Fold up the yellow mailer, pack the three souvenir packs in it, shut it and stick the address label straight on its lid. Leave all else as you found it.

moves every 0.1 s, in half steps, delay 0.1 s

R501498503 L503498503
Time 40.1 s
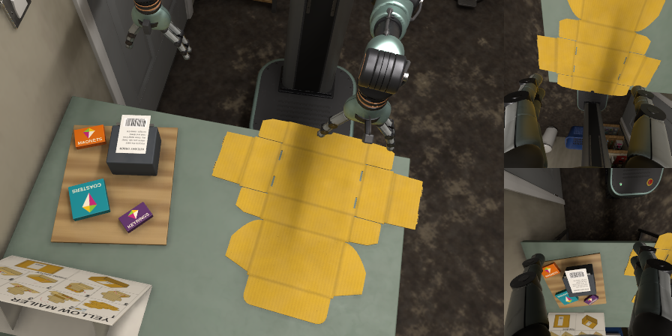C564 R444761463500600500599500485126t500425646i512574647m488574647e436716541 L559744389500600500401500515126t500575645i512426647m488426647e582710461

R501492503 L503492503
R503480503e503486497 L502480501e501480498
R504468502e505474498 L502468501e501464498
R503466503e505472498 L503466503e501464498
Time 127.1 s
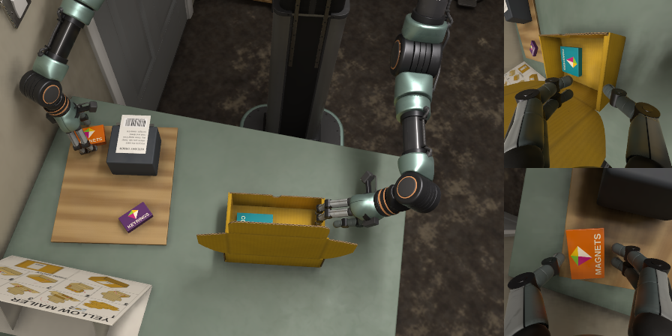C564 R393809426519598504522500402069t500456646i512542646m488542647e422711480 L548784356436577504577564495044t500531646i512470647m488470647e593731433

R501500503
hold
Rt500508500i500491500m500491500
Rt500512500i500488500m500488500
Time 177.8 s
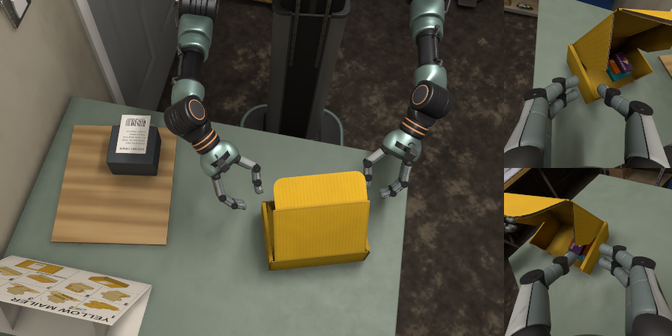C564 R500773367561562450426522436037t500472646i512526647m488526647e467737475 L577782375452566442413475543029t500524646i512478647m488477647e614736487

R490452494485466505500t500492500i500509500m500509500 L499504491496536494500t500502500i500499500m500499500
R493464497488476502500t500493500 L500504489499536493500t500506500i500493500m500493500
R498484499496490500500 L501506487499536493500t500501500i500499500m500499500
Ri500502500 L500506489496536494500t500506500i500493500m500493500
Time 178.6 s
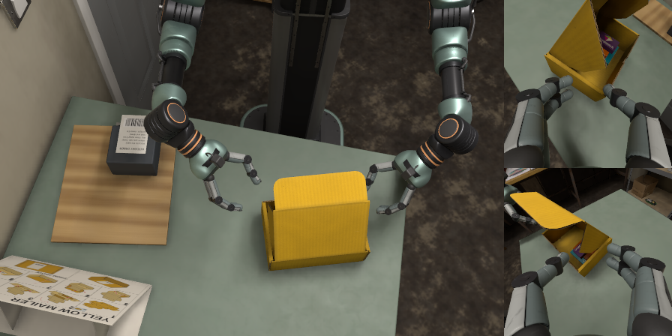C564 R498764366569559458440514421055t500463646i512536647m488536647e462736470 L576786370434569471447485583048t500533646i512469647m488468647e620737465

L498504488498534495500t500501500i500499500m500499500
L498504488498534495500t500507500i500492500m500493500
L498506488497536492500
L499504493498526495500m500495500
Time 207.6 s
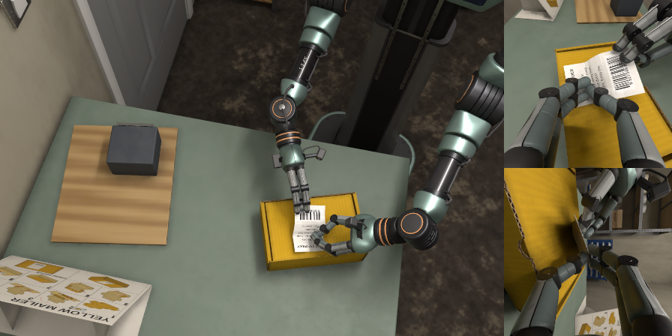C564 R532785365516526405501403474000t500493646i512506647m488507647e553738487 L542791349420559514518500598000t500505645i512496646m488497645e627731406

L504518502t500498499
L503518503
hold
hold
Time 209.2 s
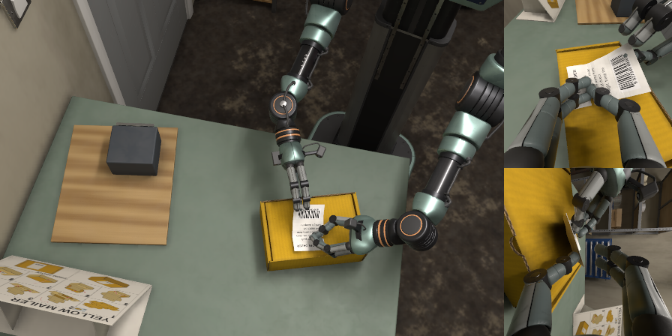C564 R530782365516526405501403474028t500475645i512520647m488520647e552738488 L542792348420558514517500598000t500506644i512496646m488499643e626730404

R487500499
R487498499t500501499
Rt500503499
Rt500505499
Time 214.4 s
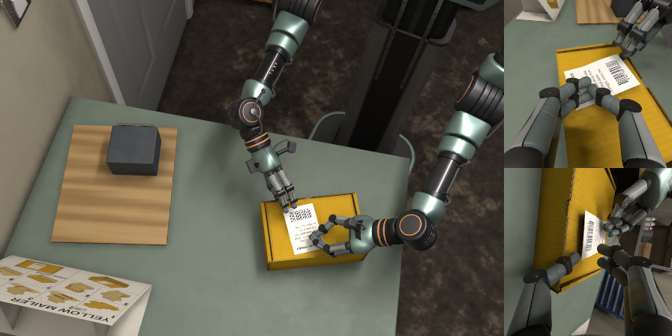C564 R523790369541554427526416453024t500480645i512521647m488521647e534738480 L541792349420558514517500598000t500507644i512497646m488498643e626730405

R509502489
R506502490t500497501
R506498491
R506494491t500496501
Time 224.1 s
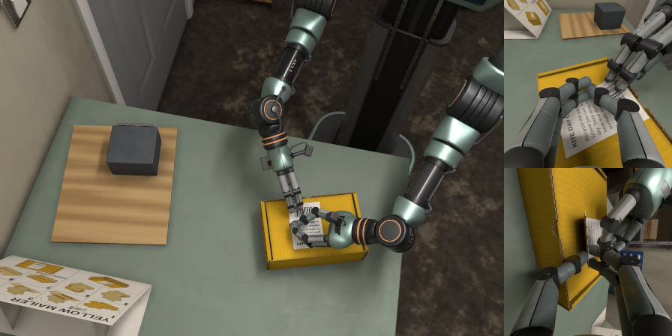C564 R528792369530552420505416446000t500492646i512507646m488506647e544739484 L530792355417550526531501595000t500505645i512496646m488498645e618723396

L509514506501500498500
L510500506
L514488508
L527484509
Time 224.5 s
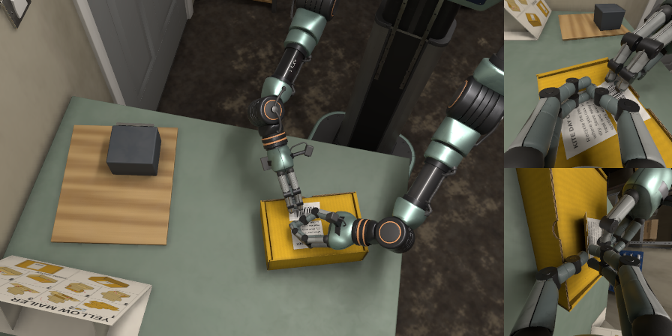C564 R528792369530552420505416446000t500493645i512507646m488506647e544739485 L530792356418550527531500595000t500505645i512496646m488497646e619725399

L539486509
L541498510
L531510508
L517518505
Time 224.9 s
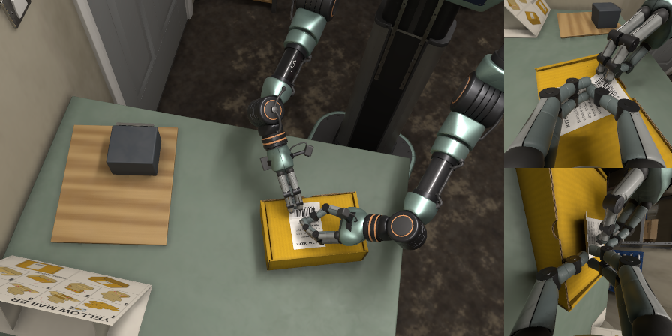C564 R528791369530552420505416447000t500493645i512507646m488506647e544739485 L538790357418550526531500595000t500505644i512496646m488497646e625730405

L508520501t500498500
L504518502
L507518503
Lt500498499
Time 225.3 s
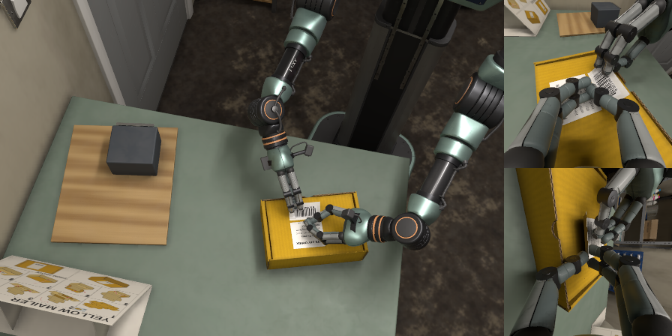C564 R528791369530552420505416447000t500492646i512507646m488506647e544739484 L538792357417549526531501595000t500506645i512496646m488499644e625729403

hold
hold
R501494498t500502499i500498499m500499499 Lm500498501
R502490496t500499500i500499500m500499500
R500490496t500499500i500502500m500502500 Lt500499499
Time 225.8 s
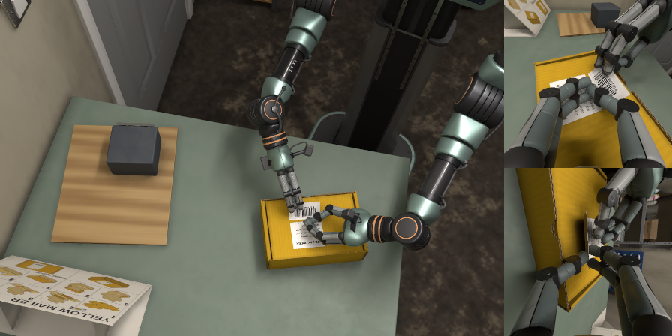C564 R528791369530552420505416447000t500492646i512507646m488506647e544739484 L538792357417549526531501595000t500506645i512496646m488499644e625729403

R500492496i500501500m500501500
R498492499t500499500i500503500m500502500
R497494503t500498499i500504500m500503500
R495498507t500490499i500510500m500511500
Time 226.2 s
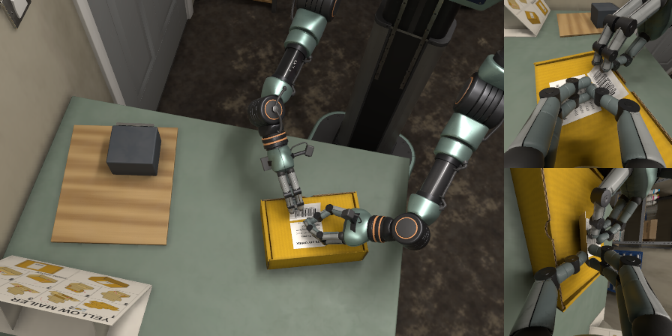C564 R528790368530552420505416446003t500489647i512509646m488508647e544739484 L538792357417549526531501595000t500506645i512496646m488499644e624729403

R493498508t500490498i500508500 Lm500497501
R493498508t500492498m500508500
Rt500497498
Rt500500498 Lm500497502
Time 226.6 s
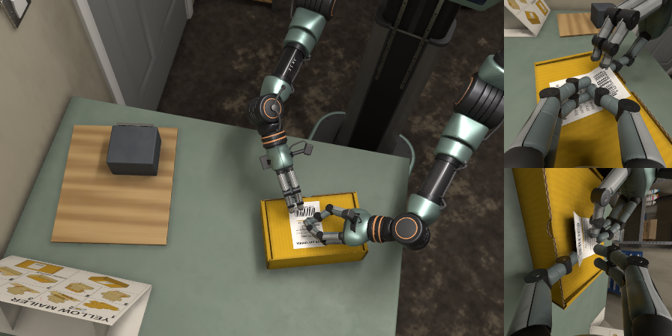C564 R528789369530552420505415447023t500477646i512517646m488517647e544739484 L538792357417549527531501595000t500506644i512496646m488498644e624729403

Rt500501499i500501500
Rt500502499 Lt500499500
R493498508t500503499
R492498510t500503499
R489498511t500504499
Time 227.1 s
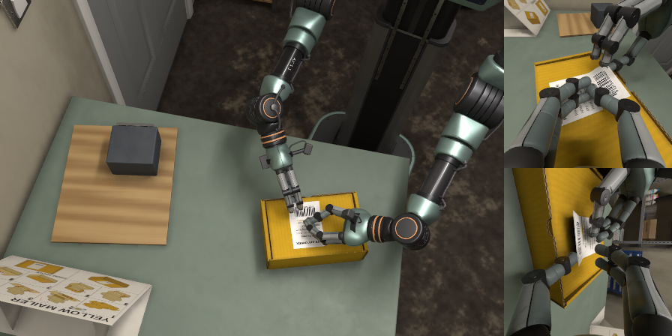C564 R527789369530552420505416447024t500477645i512518646m488518647e543739485 L538792357417549527531501595000t500506645i512496646m488499644e624729403

R488498513t500505499 Lt500499499
R488498514t500506499
R487498516
R485496516t500506498
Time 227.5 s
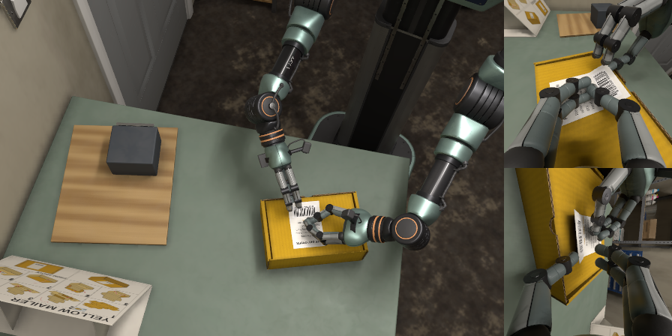C564 R526789370530552420504415447022t500479646i512518646m488518647e543739486 L538792357417548527531500595000t500506644i512497646m488499644e624729403

R486496514 Lt500499500
R491498511t500503499 Lm500496502
Rt500499501
Rt500497501
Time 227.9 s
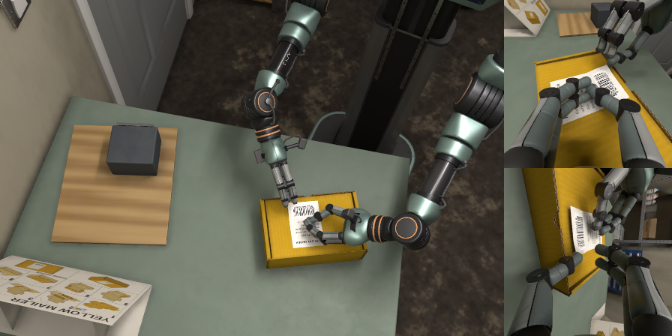C564 R524789373530552420505416447017t500484644i512518646m488518647e541739488 L538792357417549526531501595000t500506645i512497646m488498644e625729403

hold
Lt500500499
hold
R501500498
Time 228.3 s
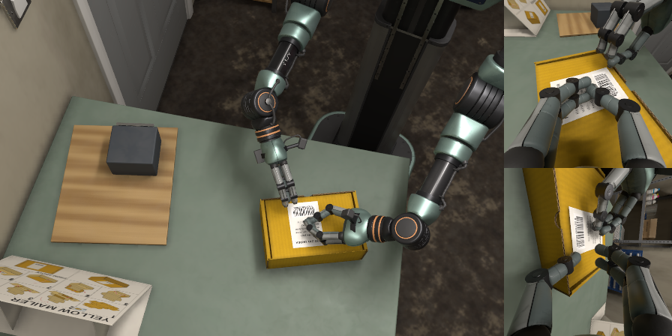C564 R524789372530552420505416447020t500481645i512518646m488518647e541739488 L538792357417549527531501595000t500507644i512497646m488499644e624729403

hold
Lt500499500
R503500499
hold
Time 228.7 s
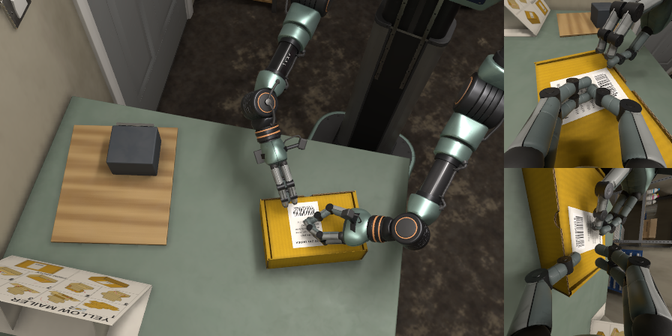C564 R524789372530552420505416447020t500481645i512518646m488518647e541739488 L538792357417549526531501595000t500507644i512497646m488499644e624729403

hold
R490490492509498506500
R481482484518496514500
R473484476523494518500
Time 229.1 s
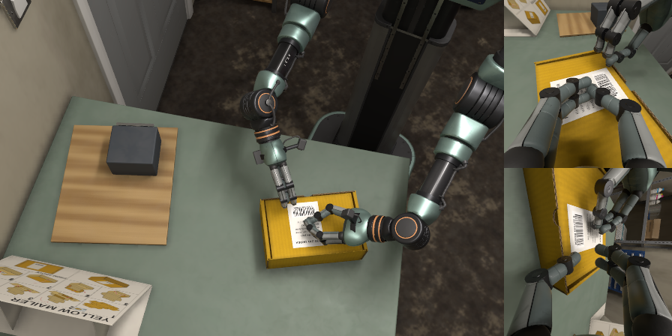C564 R522788371528558424510419442020t500481645i512518646m488518647e540739485 L538792357417549526531501595000t500507644i512497646m488499644e625729403

R469492475527492519500
R467496474529492520500
R470502477529494520500
R482514486519496512500
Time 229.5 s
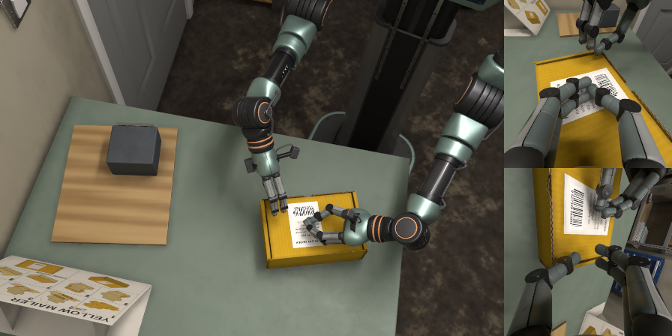C564 R515788366522576439524435428020t500481645i512518646m488518647e537738473 L538792357417549527531501595000t500507644i512497646m488499643e625729403

R491524494509498506500
R498528499
R502522501
Lm500496502
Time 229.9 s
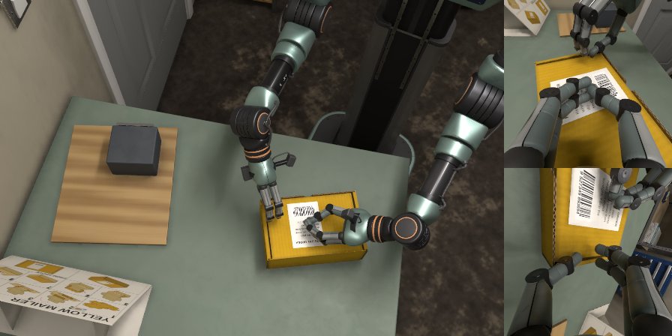C564 R514792365521579442527438426016t500485644i512518646m488518647e537737470 L538792357417549526531501595000t500507644i512497646m488498644e625729403

R503510499t500495502
Rt500493503
Rt500492504
Rt500491504 L509516499
Rt500490504 L516512487
Rt500489504 L521508474
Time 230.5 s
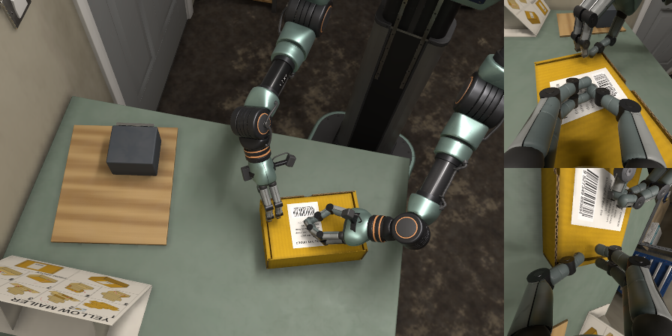C564 R514792365520579442527438426015t500486644i512518646m488518647e536737470 L539792357417549527531501595000t500507644i512497646m488498644e625729402

Rt500488504 L524506473500502496500
Rt500487505 L522506483501504498500
Rt500486505 L512508507501504498500
Rt500486505 L506510528499504497500
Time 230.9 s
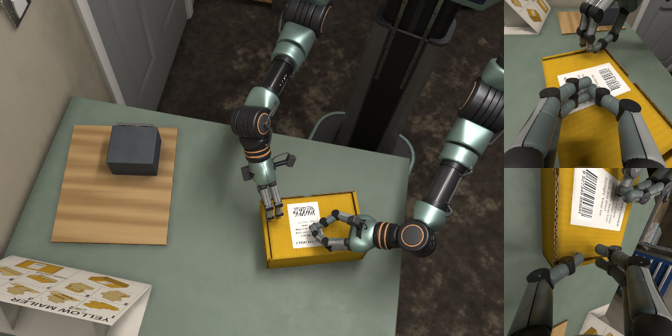C564 R514792365520579442527438426016t500485644i512518646m488518647e536737470 L542792353418549528533500595000t500507644i512497646m488497644e626728399

Rt500486504 L500512543501504498500t500499500m500499501
Rt500485504 L498512547504506502500m500501501
L498512547504510506500
Rt500485504 L498512547507512509500t500499500m500502500
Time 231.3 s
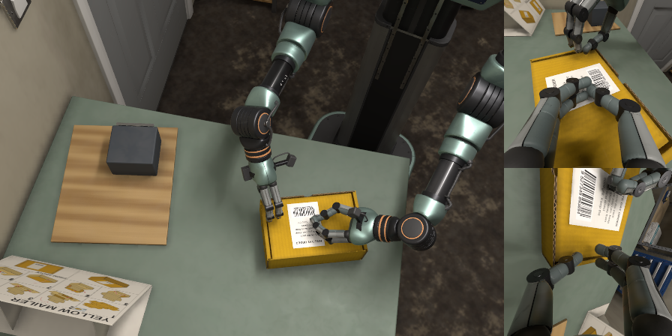C564 R514791365520579442527438426018t500483645i512518646m488518647e536737470 L542792361418548531536501593000t500506644i512497646m488494646e627731405

Rt500484504 L498512547508512512500
Rt500484504 L498510542506510511500m500502500
Rt500484504 L485508531506508507500t500499500
Rt500483504 L472506517505506504500m500503500
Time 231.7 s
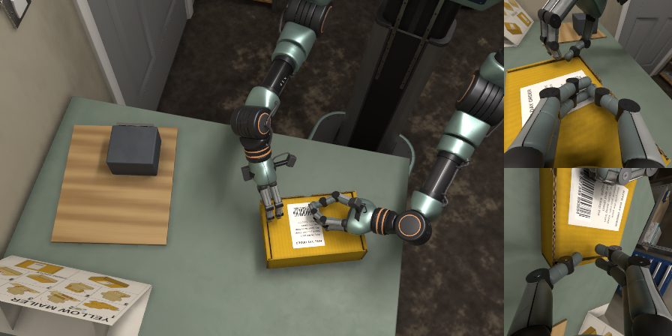C564 R514791365520579442527438426018t500483645i512518646m488518647e536737470 L541792369417539539543501590000t500506644i512497646m488495646e626730405

L468504498501500498500
L474504483498494495500
L486504471497488492500
L496506462496484490500t500498499
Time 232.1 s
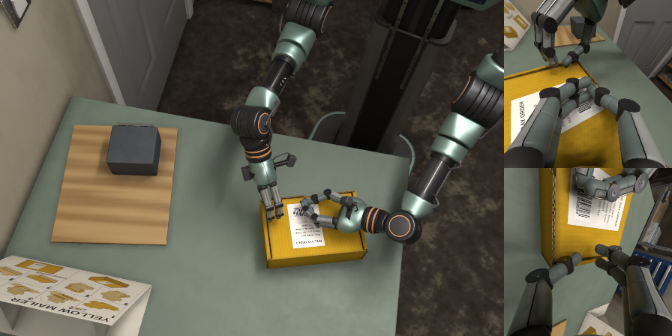C564 R514791365520579442526438426019t500482645i512518646m488518647e537737470 L536792368416540538541500591000t500507645i512497646m488499644e622728402

L503508460496484490500
L506508457496486490500
L507510455497486492500
L507510455498486495500
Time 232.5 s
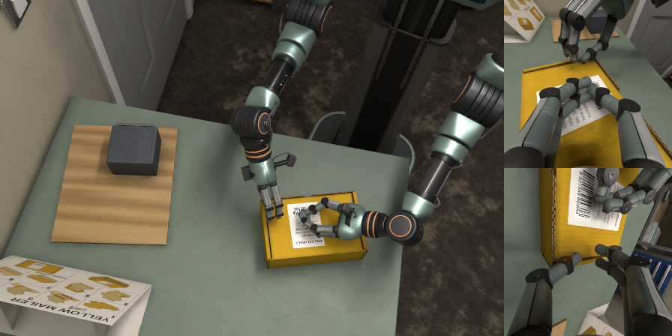C564 R514791365520578441527438426019t500482645i512518646m488518647e536737470 L536792360416546528532500595000t500507645i512497646m488500644e623728402

L506512457499486497500m500496502
L501512460499486497500
L489510468498488495500t500498499
L476510484499492493500
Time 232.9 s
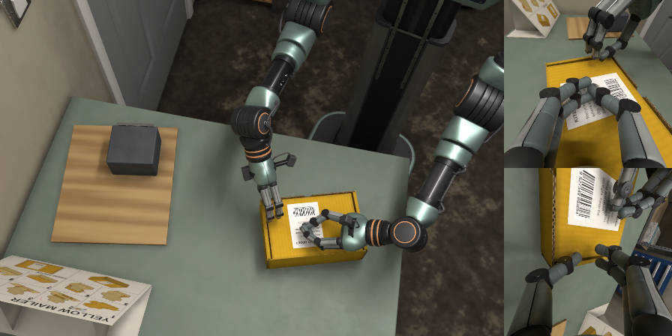C564 R514791365520578441527438426019t500482645i512518646m488518647e536737470 L536792352414547520522500597000t500508645i512497646m488502643e622726398

L471510503499498493500m500494503
L473510519498504495500
L480510533499510497500m500495503
L490512541501514498500
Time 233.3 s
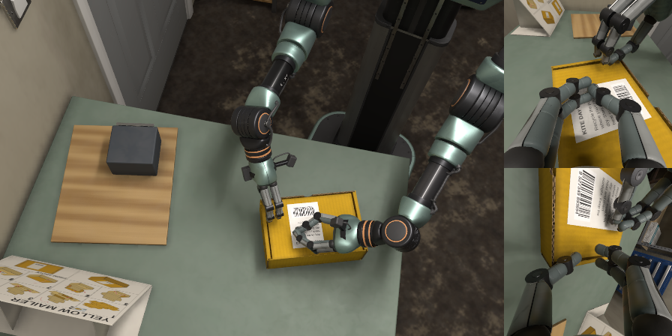C564 R514791365520579442527438426019t500482645i512518646m488518647e536737470 L531792352415550519523501597000t500507645i512497646m488499643e619725399

Rt500484503 L494512547502518501500m500497502
Rt500485503 L498514547503518503500
L500512548504518506500m500500501
Rt500485504 L500512548506516507500
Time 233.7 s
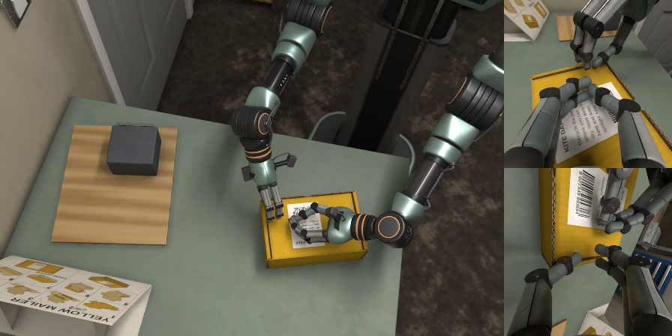C564 R514791365520579442527438426019t500482644i512518646m488518647e536737470 L529792360417547530534501594000t500507645i512497646m488495645e618725399

L498512547506516507500t500493497i500505498m500506499
L499510545506516507500t500487494i500509495m500510496
L501508530505510504500t500489494
Lt500497499i500503499m500504499
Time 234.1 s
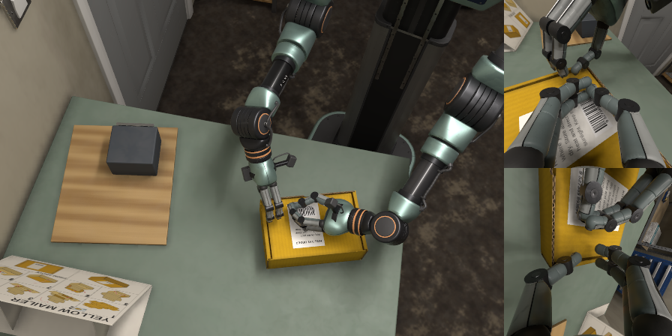C564 R514791365520579442526438426019t500482644i512518646m488518647e537737470 L529792369418541540544501590000t500504644i512498645m488497645e616723398

Rt500485505 L501506507t500502500i500499500m500500501
hold
R501510503t500483504i500502500m500502500 L502502505t500501500
R498490504 L510484502504504506500t500501500i500498500m500499500
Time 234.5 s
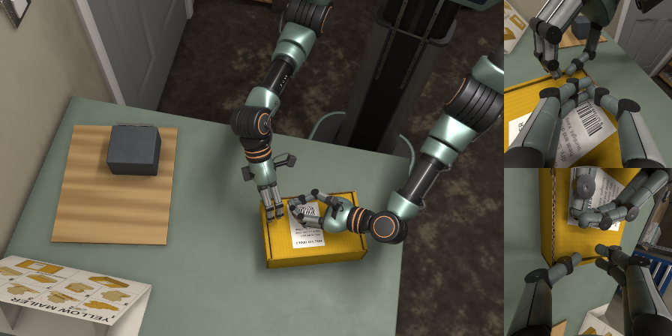C564 R514791365520579442526438426019t500482645i512518646m488518647e537737470 L529792370418541541544500590000t500506644i512497646m488496646e617724398

R491464505t500480503i500504500m500504500 L520464499508506512500t500505501i500495501m500495500
R468446511t500483502i500505500m500505500 L536456495508504512500t500510501i500490501m500490500
R442436515t500490500i500505500m500505500 L556460501505504509500t500507501i500493501m500493501
R426436518t500501498i500506500m500506500 L564464502502504505500t500510501i500490501m500490501
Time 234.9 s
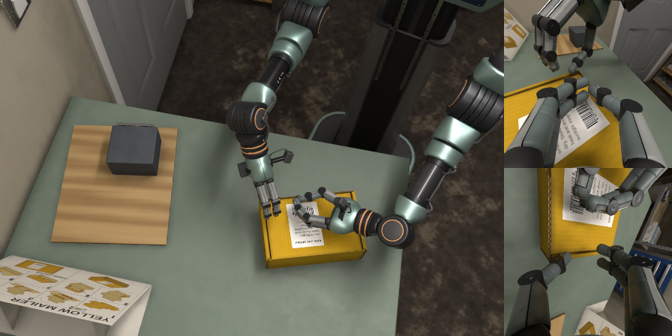C564 R509783365521579442526439426043t500462648i512522646m488523647e531737472 L535786369417533545547499588005t500512645i512491646m488491646e623729402

R424440517t500508498i500505500 L566468501502504505500t500505500i500495500m500495500
R455466510t500509498 L564472498t500508500i500491500m500490500
R484486502t500507499 L566472497503502503500t500503500i500496500m500496500
L568472497502502505500t500508500i500490500m500491500
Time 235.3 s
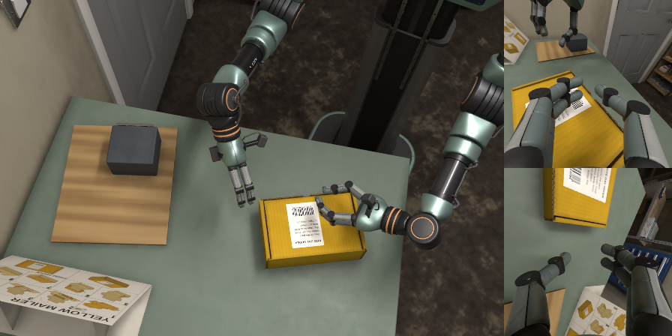C564 R496773368521579442526438426042t500468646i512528646m488527647e520735473 L549779369417531547549499587021t500520645i512483647m488482646e634734408

L565474498i500493500
L540482501501502503500
R501500503 Lt500502500
L499498502
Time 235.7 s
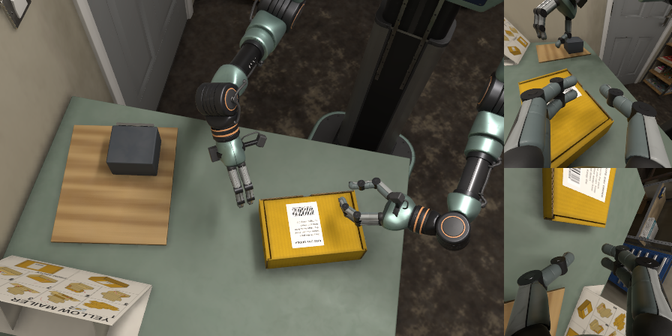C564 R497773368521579442526438426040t500471646i512528646m488528647e520735473 L560774368417528548550500587034t500527645i512475647m488475646e641735409

hold
hold
hold
R503496503
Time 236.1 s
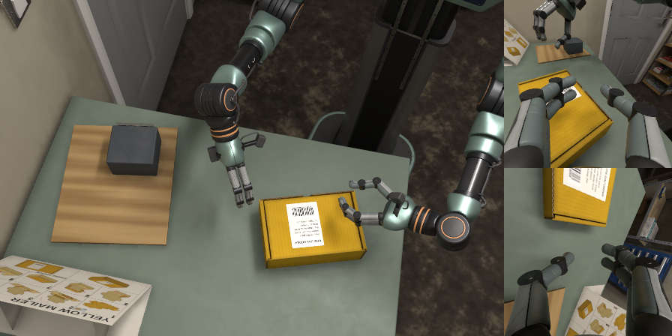C564 R496774368521579442526438426040t500471646i512528646m488528647e520735473 L559774368417528548550500586035t500527645i512475647m488475646e640735409

R502498505
R503498503
hold
hold
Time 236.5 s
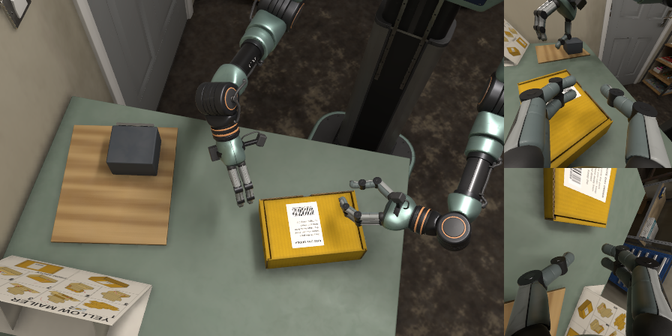C564 R497773368521579442526438426040t500471646i512528646m488528647e520735473 L559774368417528548550500586035t500527645i512475647m488475646e640735409

hold
hold
R501498503
hold
